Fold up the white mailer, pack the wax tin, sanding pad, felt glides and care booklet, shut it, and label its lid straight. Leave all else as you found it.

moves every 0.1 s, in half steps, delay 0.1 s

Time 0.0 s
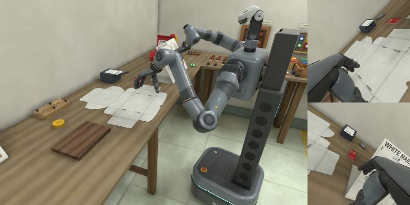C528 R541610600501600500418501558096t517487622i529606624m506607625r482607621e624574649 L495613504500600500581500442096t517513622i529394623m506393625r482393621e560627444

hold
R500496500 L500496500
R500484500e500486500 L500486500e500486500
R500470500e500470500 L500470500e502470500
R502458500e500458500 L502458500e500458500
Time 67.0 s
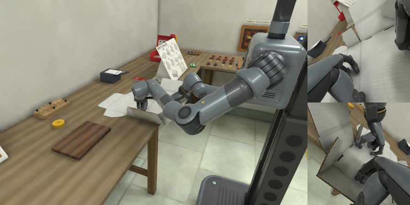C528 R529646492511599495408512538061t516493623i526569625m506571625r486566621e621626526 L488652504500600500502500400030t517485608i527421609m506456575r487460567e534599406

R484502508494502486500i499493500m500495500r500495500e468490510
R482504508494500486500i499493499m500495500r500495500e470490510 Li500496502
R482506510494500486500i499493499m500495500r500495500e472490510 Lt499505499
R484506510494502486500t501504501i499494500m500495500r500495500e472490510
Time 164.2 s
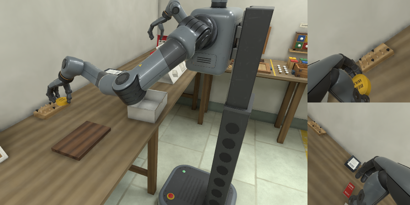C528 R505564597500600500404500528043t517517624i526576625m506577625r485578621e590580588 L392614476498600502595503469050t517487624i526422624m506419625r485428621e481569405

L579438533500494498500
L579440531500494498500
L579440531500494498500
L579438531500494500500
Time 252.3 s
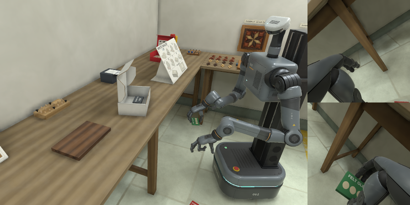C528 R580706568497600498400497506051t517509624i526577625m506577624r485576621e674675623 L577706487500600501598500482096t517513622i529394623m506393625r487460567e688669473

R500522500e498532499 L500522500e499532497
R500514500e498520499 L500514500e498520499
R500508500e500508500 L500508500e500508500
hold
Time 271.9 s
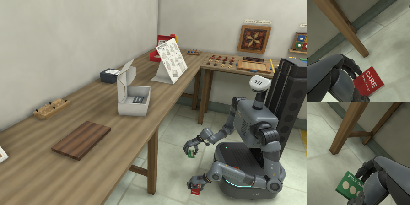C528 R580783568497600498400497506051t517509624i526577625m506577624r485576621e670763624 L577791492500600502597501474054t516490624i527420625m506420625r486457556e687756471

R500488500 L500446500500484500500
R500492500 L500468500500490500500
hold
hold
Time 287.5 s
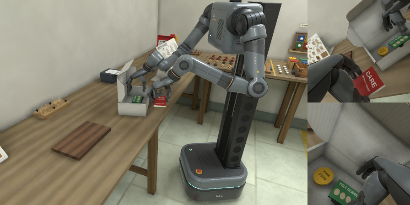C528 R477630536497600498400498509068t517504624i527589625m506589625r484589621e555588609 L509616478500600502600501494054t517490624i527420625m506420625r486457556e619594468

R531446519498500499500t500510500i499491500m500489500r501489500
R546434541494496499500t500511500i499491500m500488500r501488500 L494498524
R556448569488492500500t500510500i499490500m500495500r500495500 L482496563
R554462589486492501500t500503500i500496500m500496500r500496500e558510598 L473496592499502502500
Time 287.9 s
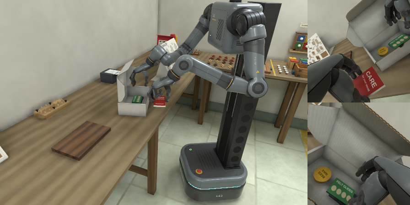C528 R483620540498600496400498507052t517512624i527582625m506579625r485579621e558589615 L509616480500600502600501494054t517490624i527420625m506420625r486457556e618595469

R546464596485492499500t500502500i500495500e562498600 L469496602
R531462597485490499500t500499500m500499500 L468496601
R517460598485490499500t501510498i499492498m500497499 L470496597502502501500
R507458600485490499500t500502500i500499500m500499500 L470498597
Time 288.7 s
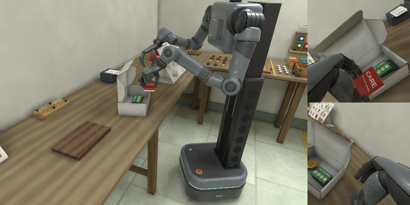C528 R493603580499596473400498494039t517519624i526574625m506575625r485576621e583583652 L495614522498600502600502492054t517490624i527420625m506420625r486457556e596598483

R499500497 L448516563502502501500e431480506
L440532540e436476492
L440548522e448480495
L451562505e471490503
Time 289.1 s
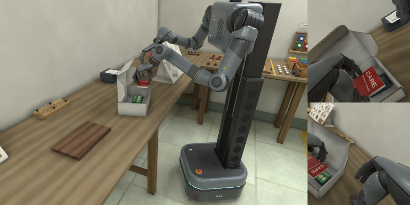C528 R493603580499596473400498494040t517519624i526575625m506575625r485576621e583583653 L486617536498600501600502491054t517490624i527420625m506420625r486457556e581594484

L470574500e494498506
L488572498
L495564497
L498550499
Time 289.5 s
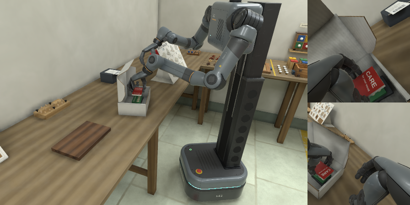C528 R493603580500596473400498494040t517519624i526575625m506575625r485576621e583583652 L477633538498600501600502491054t517490624i527420625m506420625r486457556e577593485

L498536499e499500493
L501522498e497496489
hold
hold
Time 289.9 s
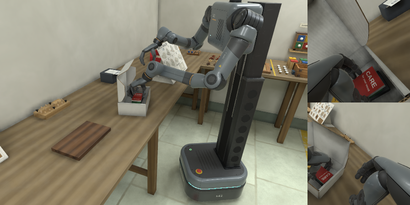C528 R493603581500596473400498494040t517519624i526575625m506575625r485576621e583583652 L476641538498600502600502491054t517490624i527420625m506420625r486457556e577593484

hold
hold
L498502499
L498506499
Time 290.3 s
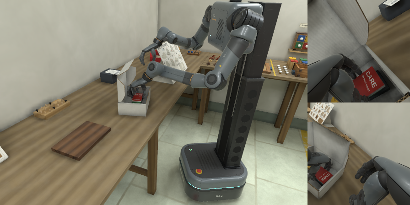C528 R493603581500596473400498494040t517519624i526575625m506575625r485576621e583583652 L477641538498600502600502492054t517490624i527420625m506420625r486457556e577593484

L500508500
L502508501
L500498500
hold
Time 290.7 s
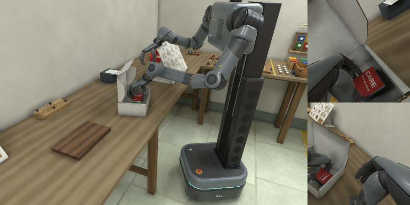C528 R493603580499596473400498494040t517519624i526575625m506575625r485576621e583583652 L477642537498600502600503491054t516490624i527420625m506420625r486457556e577593485

hold
hold
hold
hold
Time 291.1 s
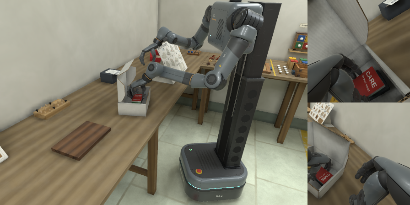C528 R493603581500596473400498494040t517519624i526575625m506575625r485576621e583583652 L476642537498600502600502492054t516490624i527420625m506420625r486457556e577593485

Lt501494500i500503500m500503499
Lt500499500i500501500m500501500
Lt500501500i500499500m500499500
L503500499t500501500i500498500m500498500
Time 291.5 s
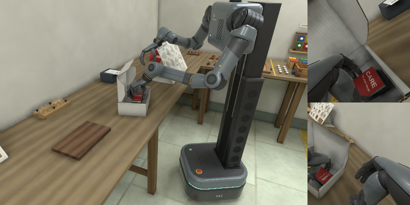C528 R493603581500596473400498494040t517519624i526575625m506575625r485576621e583583652 L476642537498600502600502492055t517491624i527420625m506420625r486457556e577593485

Lt500502500i500498500m500498500
L500500500t500502500i500497500m500497500
Lt500506500i501492500m500492500r500501502
Li501491500m500491500r500502506
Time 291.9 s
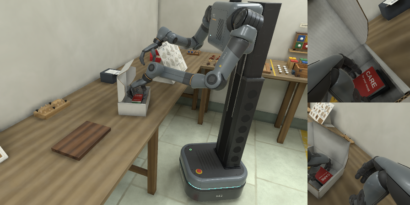C528 R493603580500596473400498494040t517519624i526575625m506575625r485576621e583583652 L477642537498600502600502492059t516493624i527418625m506418625r486457556e577593485

Lr500503507
Lr500502506
Lr500500505
hold
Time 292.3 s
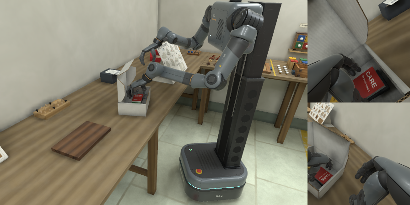C528 R493603581500596473400498494040t517519624i526575625m506575625r485576621e583583652 L477642537498600502600502492073t516498624i528409625m506409625r487460564e577593485

hold
Lr500500501
L500494500
L500478500
L503456499
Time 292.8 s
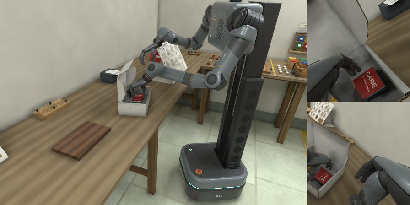C528 R493603581500596473400498494040t517519624i526575625m506575625r485576621e583583652 L477642537498600502600502492073t516498624i528409625m506409625r487460566e577593485

L504436500
L504432500
L503458499
hold
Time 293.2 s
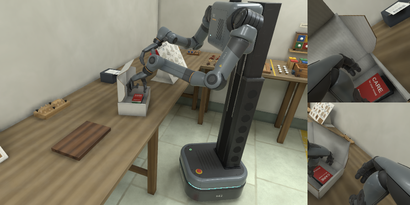C528 R493603580500596473400498494040t517519624i526575625m506575625r485576621e583583652 L477629537497600502600503491073t516498624i528409625m506409625r487460566e577592483

hold
hold
hold
R462486495502496501500 L517464486t500497500i500502500m500504500
R422472492504492500500 L533426473503500499500t500491500i499507500m500510500
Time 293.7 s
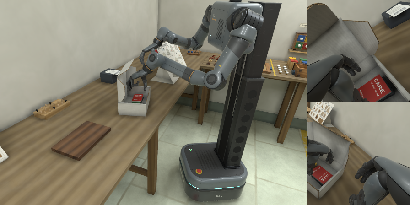C528 R493603580500596473400498494040t517519624i526575625m506575625r485576621e583583652 L477628537498600502600502491073t516498624i528409625m506409625r487460566e576592483

R408466489506490501500 L539418458504502500500t500489500i499510500m500512500
R406468488506490501500 L540424447506504501500t500489500i499510500m500512500e526498453
R408468489506490501500 L542424443507504499500t500490500i499510500m500505500
R416468491505490503500 L542422443505504498500t500497500i500505500m500504500
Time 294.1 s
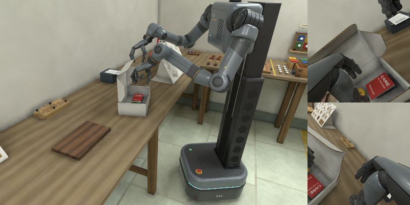C528 R474597578501597477401498487040t517519624i526575625m506575625r485576621e565579648 L485612529497600505599504490053t516488624i527418625m506421625r487460567e582593475

R450478496 L539426441505504498500t500498500i500504500m500502500
R484492500 L536430438508506498500t501499500i500503500
L528444429512506500500t501486498i499509498m500507498r500500498
L513462418514508499500t500498500i500502500m500501500r500500501
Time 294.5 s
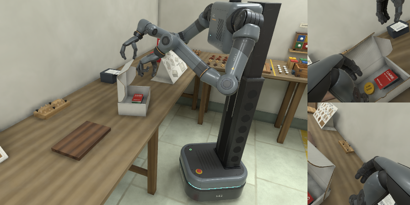C528 R462592577501598479402498482040t517519624i526575625m506575625r485576621e554575644 L494596517498599511599504487043t516484624i526425625m506424625r487460567e588591467

L493482412515510497500i500498500m500499500r500500501
L474494410518512496500r500500501
L452500421518510496500
L432502436516510495500
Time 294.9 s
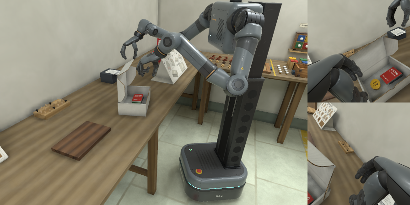C528 R463592577501598479402497482040t517519624i526575625m506575625r485576621e555575644 L494591499500597523598504480039t516481624i526426625m506425624r487460567e592589460

L417502452515510494500
L407500461515508494500
L404500463515508494500
L404502463514508496500
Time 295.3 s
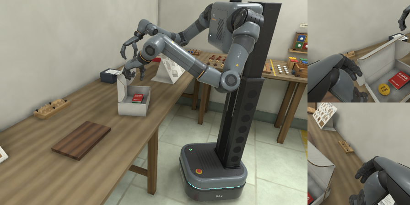C528 R463592577501598479402497483040t517519624i526575625m506575625r485576621e555575644 L477591487507594534596503473040t516481624i526425625m506425624r487460567e578583458

L405502462514508496500
L412502466512508495500
R500500500 L444502481506504497500
L481502494
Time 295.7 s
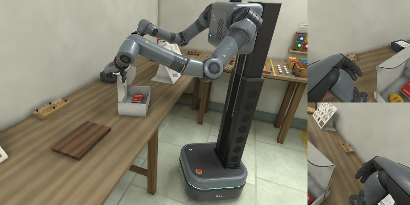C528 R463592577501598479402497483040t517519624i526575625m506575625r485576621e555575644 L456590479513589544594503466040t516481624i526425625m506425624r487460567e558569461

hold
hold
L502500501
hold
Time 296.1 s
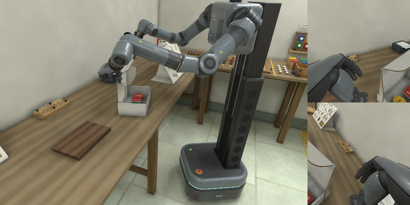C528 R463592577501598479402497482040t517519624i526575625m506575625r485576621e555575644 L454591478514589545594503466040t516481624i526425625m506425624r487460567e556567461

L499504502
R498500499
R500500500
hold
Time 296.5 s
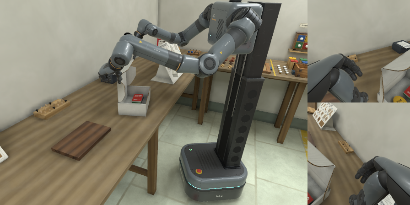C528 R462592577501598479402497482040t517519624i526575625m506575625r485576621e554575644 L454591479514589544594503466040t516481624i526425625m506425624r487460567e556567461

hold
hold
R496536482504500500500 L497542519500502500500
R492568461504502500500 L494578536
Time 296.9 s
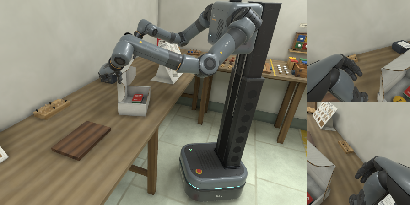C528 R462593577500598480402497483040t517519624i526575625m506575625r485576621e554575644 L454592479513589544594503466040t516481624i526425625m506425624r487460567e556567461

R490562447498502499500 L497570551500502500500
R491538441489502499500 L501540560
R496520436482500499500 L510518569
R501512435479500500500 L517506569
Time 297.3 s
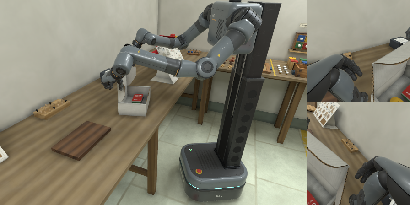C528 R460605564502597476401498484040t517519624i526575625m506575625r485576621e553579636 L453605491514588544594502465040t516482624i526425625m506425624r487460567e557572467

R509508441477500501500 L525502564501500503500
R519512449476498503500 L531508551501500507500t501500500
R534520464480498512500 L540518531503500515500
R545528477486498522500t501501500 L550526513504500523500
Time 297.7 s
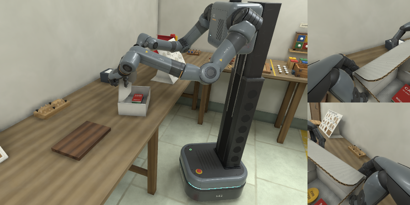C528 R463607552501592460402493483041t516518624i526575625m506575625r485576621e555583630 L459606503510589544593506465041t516482624i526425625m506425624r487460567e562579470

R551536487494498528500 L554534502504500530500t502499500
R552542492498500533500 L554540497504500534500
R550548496501500535500 L550546496503500536500t502499500
R544548494504500534500t502502500 L544548494504500534500t502499500e583534518
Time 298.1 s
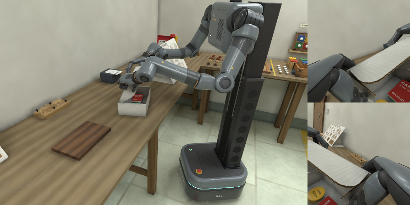C528 R473615550481588456406471483041t516518624i526576625m506575625r485576621e572592631 L469614504490588546589529465041t516482624i526424625m506425624r487460567e581590470

R528532495504500523500 L525532496503500520500i500502500
L508514498501500507500t502499500
Rt502502500i500498499 Li500503499
Li500503499
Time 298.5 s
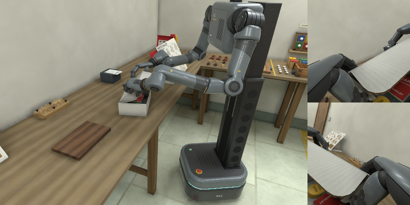C528 R478619549469585457411459483041t516518624i526576625m506575625r485576621e585596628 L474618503478585548585541466042t517482624i526423625m506424624r487460567e592595472

Li500503499
Ri500498500 Lt501498500i500503500
R501502507t501499500i500501500m500503500r500503500 Lt500494499i500502500m500502500
R505494541t501492500i501508500m500510500r499509500 L498504499497506501500t500489498i500505500m500505499r500500497
R508482573502502496500t501484499i501515500m500518499r499514500e507474567 L499506497495514502500t501484497i499507499m500507498
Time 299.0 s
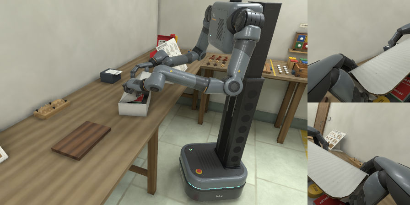C528 R478620549470585458410459483042t517518624i526577624m506576625r485576621e585596628 L473619503478585548585541466042t517482624i526424624m506425624r487460567e592595472

R507474567506506485500t501480499i502516500m500515500r499514500e489470567 L501506498492516502500t501489498r500500497
R506470544511508476500t499488500i501510500m500508500 L501506498492514502500t501496500i500506500m500504500r500500497
R507468524516510470500t499496500i500503500 L500506496494514503500t500501501i500503500m500501501r500500497
R507468517517510468500t499502500 L501506494494514503500t500502501i500502500m500500501r500500497
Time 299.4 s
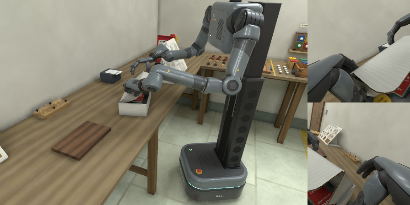C528 R479616562475589461407466484074t518501623i528592625m506592624r484590621e583591641 L473619503480587546580541457030t517473622i526426624m506428623r487460564e589593469

R506468515517510468500 L500506496495510502500t501502500i500501500m500499500r500499497
R505466512517510468500 Lt501502500m500499500r500499499
R503466506518512467500 Lm500498500r500499501
R503468499518512467500 L500504500t501501500i500502500m500499500r500500502
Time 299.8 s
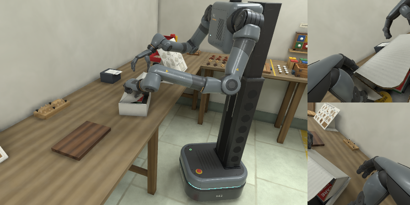C528 R482608567496597476401494490075t517501623i528593625m506593625r483592621e572587641 L473619502482588544575541449036t517478623i526424625m506427624r487459560e587592468

R501468489517510468500 Lt501501500r500501503
R500468484517510468500
R500470475515510469500 Lr500500502
R500472466515510472500 Lr500500502
